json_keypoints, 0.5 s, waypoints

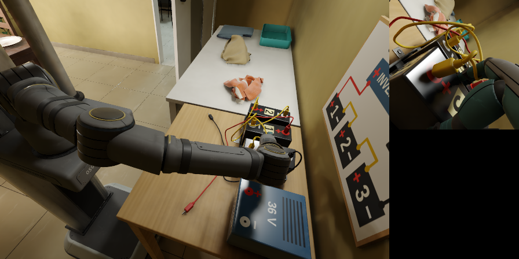R 630 187 93, 19 31 -93, -4 95 31, 71, tips 13 0 104, 18 83 106, 4 84 106. Base. Camera 532 -217 545, -22 67 -71, 95 32 2
{"arm": {"points": [607.3, 150.4, 204.8, 631.9, 143.9, 78.9, 628.6, 230.9, 107.0], "thumb": [13.1, -0.3, 104.3], "index": [17.5, 83.3, 106.1], "middle": [3.9, 84.2, 105.7]}, "base": [0.0, 0.0, 0.000]}

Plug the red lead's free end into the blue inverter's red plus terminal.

{"arm": {"points": [607.3, 149.8, 204.0, 631.9, 145.5, 78.8, 628.8, 228.1, 105.5], "thumb": [12.1, 2.3, 104.4], "index": [18.1, 86.6, 105.5], "middle": [3.9, 77.8, 105.6]}}
